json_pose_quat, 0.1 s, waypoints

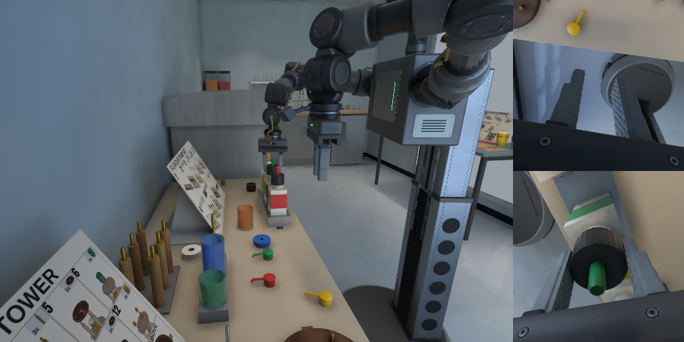R 534 5 176, 0 0 -100, 100 4 0, 47. L 423 456 302, 0 0 -100, 10 -100 0, 28. Base. Camera 525 1055 486, 7 -95 -29, -100 -7 -1
{"right": {"position": [0.534, 0.005, 0.176], "rotation": [0.001, -0.693, -0.721, 0.000], "gripper": 0.047}, "left": {"position": [0.423, 0.456, 0.302], "rotation": [0.002, -0.999, -0.049, -0.001], "gripper": 0.028}, "base": [0.000, 0.000, 0.000]}

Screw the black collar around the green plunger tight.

{"right": {"position": [0.535, 0.005, 0.175], "rotation": [0.001, -0.852, -0.524, 0.000], "gripper": 0.039}, "left": {"position": [0.424, 0.456, 0.302], "rotation": [-0.001, -0.999, -0.049, 0.001]}}
